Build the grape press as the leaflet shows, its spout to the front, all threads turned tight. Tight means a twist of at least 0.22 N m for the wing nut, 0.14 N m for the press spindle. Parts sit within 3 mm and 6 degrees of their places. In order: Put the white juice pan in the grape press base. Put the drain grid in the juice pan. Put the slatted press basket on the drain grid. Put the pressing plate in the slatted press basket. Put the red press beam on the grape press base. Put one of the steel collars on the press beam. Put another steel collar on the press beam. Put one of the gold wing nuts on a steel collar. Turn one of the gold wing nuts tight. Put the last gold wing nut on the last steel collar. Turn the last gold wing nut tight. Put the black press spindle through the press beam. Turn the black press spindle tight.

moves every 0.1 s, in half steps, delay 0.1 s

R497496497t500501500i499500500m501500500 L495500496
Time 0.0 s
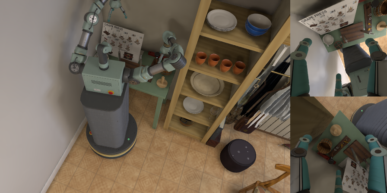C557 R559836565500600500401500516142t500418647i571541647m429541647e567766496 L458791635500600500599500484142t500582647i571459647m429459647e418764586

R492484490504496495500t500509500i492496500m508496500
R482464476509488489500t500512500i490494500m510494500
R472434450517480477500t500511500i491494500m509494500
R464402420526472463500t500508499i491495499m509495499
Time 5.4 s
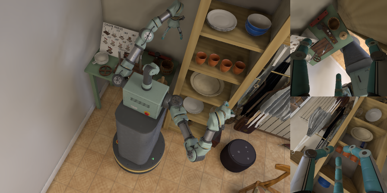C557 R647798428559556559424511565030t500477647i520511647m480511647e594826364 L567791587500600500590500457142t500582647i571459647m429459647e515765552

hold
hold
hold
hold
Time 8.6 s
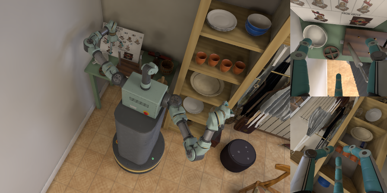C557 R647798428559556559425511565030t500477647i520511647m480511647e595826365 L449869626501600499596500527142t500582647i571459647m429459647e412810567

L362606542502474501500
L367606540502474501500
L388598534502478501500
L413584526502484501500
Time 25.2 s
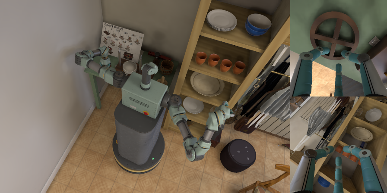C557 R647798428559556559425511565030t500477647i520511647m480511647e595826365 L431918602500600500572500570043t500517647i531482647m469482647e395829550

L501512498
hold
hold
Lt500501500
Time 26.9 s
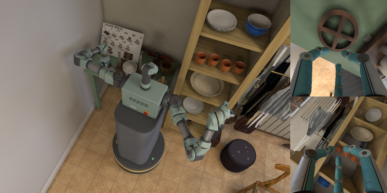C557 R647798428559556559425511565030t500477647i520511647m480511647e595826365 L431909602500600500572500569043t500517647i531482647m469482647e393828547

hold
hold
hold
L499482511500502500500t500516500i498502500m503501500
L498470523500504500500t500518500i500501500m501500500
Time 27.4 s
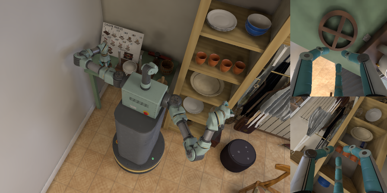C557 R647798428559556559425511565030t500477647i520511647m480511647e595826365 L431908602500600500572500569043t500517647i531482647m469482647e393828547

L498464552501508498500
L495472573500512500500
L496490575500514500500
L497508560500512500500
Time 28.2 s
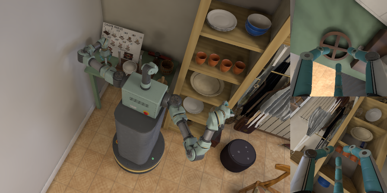C557 R647798428559556559425511565030t500477647i520511647m480511647e595826365 L430905616500600500578500563054t500535647i530483647m470482647e399828556

hold
hold
hold
hold
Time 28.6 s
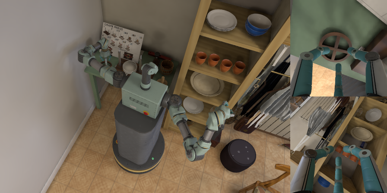C557 R647798428559556559425511565030t500477647i520511647m480511647e595826365 L430907616500600500578500563054t500535647i530483647m470482647e399828556

Lt500493500i501499500m499500500
Lt500495502
Lt500495502
Lt500494501
Lt500491499
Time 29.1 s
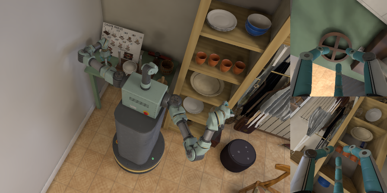C557 R647798428559556559425511565030t500477647i520511647m480511647e595826365 L430907616500600500578500563051t500530648i531482647m470482647e399828556

Lt500490498
Lt500492498
hold
hold
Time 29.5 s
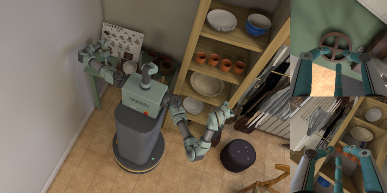C557 R647798428559556559425511565030t500477647i520511647m480511647e595826365 L430907616500600500578500563045t500521647i531482647m469482647e399828556

L498518499t500499500
L500538500
L500560500
L500568500
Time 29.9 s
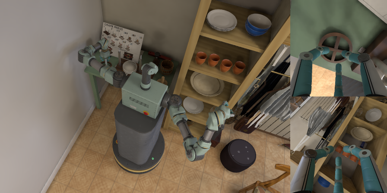C557 R647798428559556559425511565030t500477647i520511647m480511647e595826365 L430910616500600500578500563043t500517646i531482647m469482647e400829556

L501562498
L501548498
L501528498
hold
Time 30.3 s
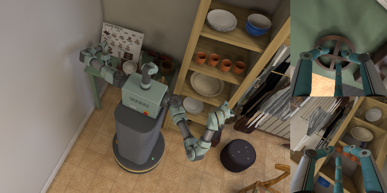C557 R647798428559556559425511565030t500477647i520511647m480511647e595826365 L430920616500600500578500563043t500517647i531482647m469482647e402832559

hold
hold
hold
Lt500495500i495503500m504502500
hold
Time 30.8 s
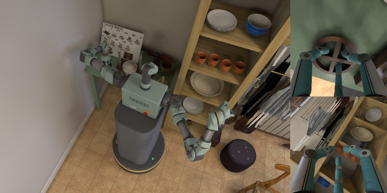C557 R647798428559556559425511565030t500477647i520511647m480511647e595826365 L430922616500600500578500563043t500517647i531482647m469482647e402832559

Lt500495500m504502500
Lt500495500i495503500m504502500
Lt500495500i495503500m504503500
Lt500495500m504503500
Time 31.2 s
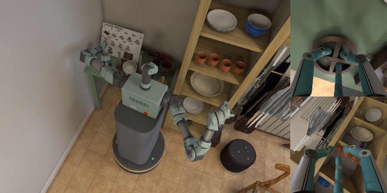C557 R647798428559556559425511565030t500477647i520511647m480511647e595826365 L430922616500600500578500563031t500511647i525485647m474485647e402832559

Lt500495500i495503500m504503500
Lt500496500i495503500m504502500
Lt500497500i495503500m504502500
Lt500499500i499500500m502501500
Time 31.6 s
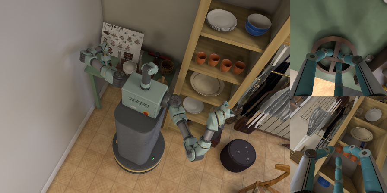C557 R647798428559556559425511565030t500477647i520511647m480511647e595826365 L430922616500600500578500563021t500506647i521488647m478488647e402832559

Lt500495497i493504497m506503497
Lt500490494i487507493m512507494
Lt500487492i482510491m517509492
Li483510491m515509493
L500488496
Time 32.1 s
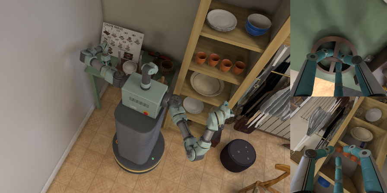C557 R647798428559556559425511565030t500477647i520511647m480511647e595826365 L430922616500600500578500563017t500504646i519488646m480489646e402832559

L501474494
L506454477500502500500
L515434448
L528424410500506500500
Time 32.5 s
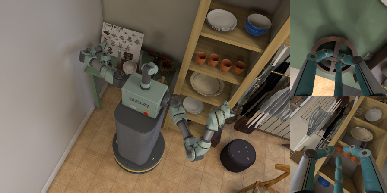C557 R647798428559556559425511565030t500477647i520511647m480511647e595826365 L430919616500600500578500563016t500503646i519489646m480489646e401832558

L541424376500508500500
L555434356500510500500
L568444346500510500500
L587452357500512500500
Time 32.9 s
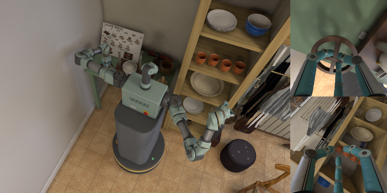C557 R647798428559556559425511565030t500477647i520511647m480511647e595826365 L435908600500600501580500560016t500503646i519489646m480489646e393828547

L610460374498514499500
L632466413498516499500
Re501500498 L650472461498518499500i484511491m515508493e567504603
L654478515498518499500e598504633
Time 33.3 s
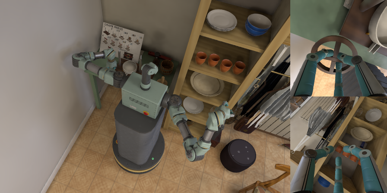C557 R647798427559556559425511565030t500477647i520511647m480511647e595826365 L451902580500600501584499554016t500503646i519489646m480489646e392827545

L649482564498516499500e617498639
L637486595498514499500e625494630
L623488616500512500500
L606494614500510500500
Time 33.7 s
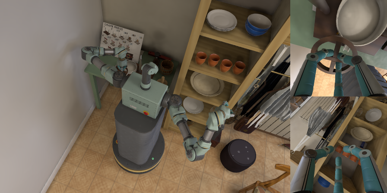C557 R647798428559556559425511565030t500477647i520511647m480511647e595826365 L474899586500600500588500547016t500503646i519489646m481489646e408827565

L583498602500508500500
L558504575501506498500
L534512546
L516516523
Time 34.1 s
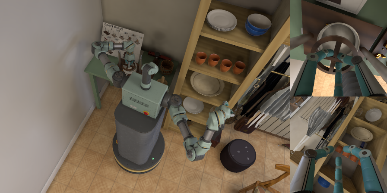C557 R647798428559556559424511565030t500477647i520511647m480511647e595826365 L488899602500600499591501542016t500503646i519489646m481488646e424827578

L505516509
L501512503
hold
L500500500502500501500
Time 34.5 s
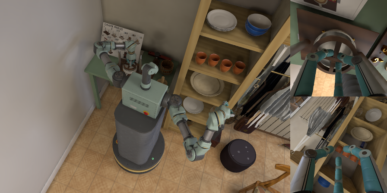C557 R647798428559556559425511565030t500477647i520511647m480511647e595827365 L490901605501600500591500542016t500503646i519489646m481488646e426828579

hold
Lt500490494m514509493
hold
hold
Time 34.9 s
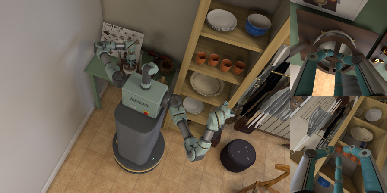C557 R647798428559556559425511565030t500477647i520511647m480511647e595827365 L491902605500600500591500542016t500503646i519489646m481489646e427829579

L498516499501500503500
L498534499500500504500
L498550499
L498554499501500503500
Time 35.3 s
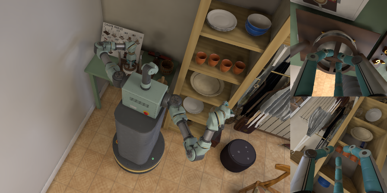C557 R647798428559556559425511565030t500477647i520511647m480511647e595827365 L490904605499600501591501542016t500504646i519489646m480489646e427829580

L498546499
L499534497
L499520497
hold
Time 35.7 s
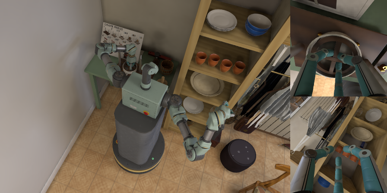C557 R647798428559556559425511565030t500477647i520511647m480511647e595827365 L490912606498600501591502542016t500504646i519489646m480489646e429833580

hold
hold
hold
Lt500505499i503498499m497498499
hold
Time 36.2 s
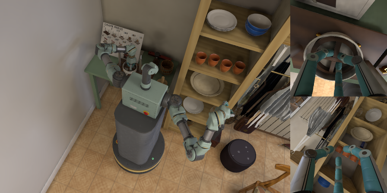C557 R647798428559556559425511565030t500477647i520511647m480511647e595827365 L490913605498600501591501542016t500504646i519489646m480489646e429834580

Li503498499m497498499
Lt500505499i504498499m496497499
Lt500506501i506497501m494496501
Lt500505502i507496502m493496502
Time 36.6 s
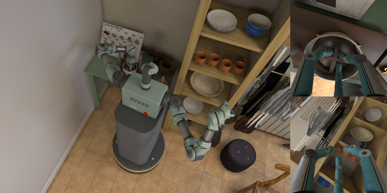C557 R647798428559556559425511565030t500477647i520511647m480511647e595827365 L490913605498600501591501542026t500510644i523487645m477487644e429834580

Lt500504502
Li503498501
hold
hold
L498478499
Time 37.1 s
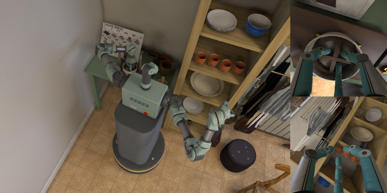C557 R647798428559556559425511565030t500477647i520511647m480511647e595827365 L490913605498600501591501542039t500515646i529484647m471483646e429834580

L498458499
L498438499
L499432497
L499446497
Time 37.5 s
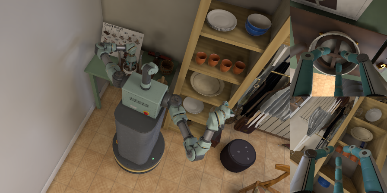C557 R647798428559556559425511565030t500477647i520511647m480511647e595827365 L490907605498600501591501542039t500515646i529484647m471483646e428832580

L499466497
hold
hold
hold
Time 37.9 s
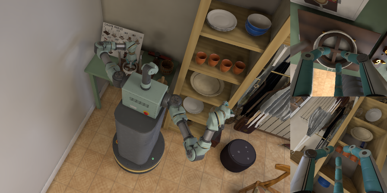C557 R647798428559556559425511565030t500477647i520511647m480511647e595827365 L490902605498600501591501542039t500515646i529484647m471483646e427829580

hold
L503474503t500518500m501500500
L509452513t500524500i507496500m493496500
L532428541t500529500i514492500m486492500
L559420569500502500500t500530500i520488500m479488500
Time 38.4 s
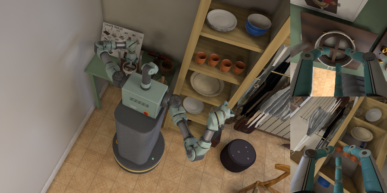C557 R647798428559556559425511565030t500477647i520511647m480511647e595827365 L491898606498600501591501542055t500533647i532482647m468482647e428827580

L592424593498504499500t500529500i524486500m476486500
L617436600t500528500i525485500m475486500
L638452592500504500500t500526500i522487500m479488500
L656464573501504498500t500516500i515491499m485492499
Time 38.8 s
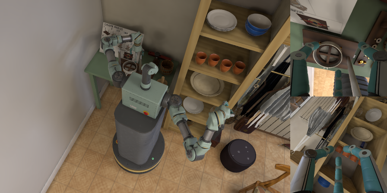C557 R647798428559556559425511565030t500477647i520511647m480511647e595826365 L505888620498600500591502540121t500568647i559466648m441466647e441822586

L666474545
L673480520501504498500t500502499
L675488492m499499500
L676492471501504498500
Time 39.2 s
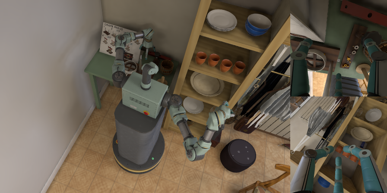C557 R647798428559556559425511565030t500477647i520511647m480511647e595827365 L527884628499600500592501539142t500580647i570460647m430460647e468820591

L673498449
L666502435501504498500
L654508423
L640514421
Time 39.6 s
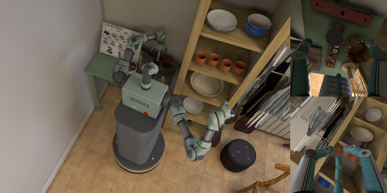C557 R647798428559556559425511565030t500477647i520511647m480511647e595827365 L557884621499600499593501537142t500581646i570459647m429459647e493820588

L611522430501502498500
L580528444
L546530466
L522528481
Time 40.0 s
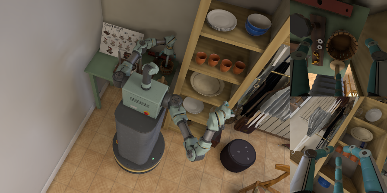C557 R647798428559556559425511565030t500477647i520511647m480511647e595827364 L575887610499600500593501536142t500581646i570459647m430459647e510822582

L505522494
L500514496
hold
hold
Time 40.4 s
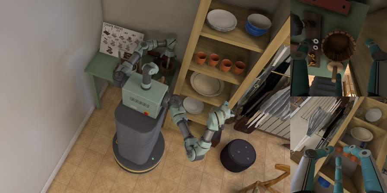C557 R647798428559556559425511565030t500477647i520511647m480511647e595826364 L577891609499600500593501536142t500581646i570459647m430459647e513825581

L498500499
hold
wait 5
L495498498
hold
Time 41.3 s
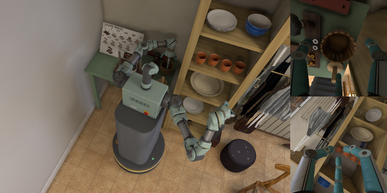C557 R647798428559556559425511565030t500477647i520511647m480511647e595826364 L577892609499600500593501536142t500581646i570459647m430459647e513826581

hold
hold
hold
L496518500
L494540499501500498500
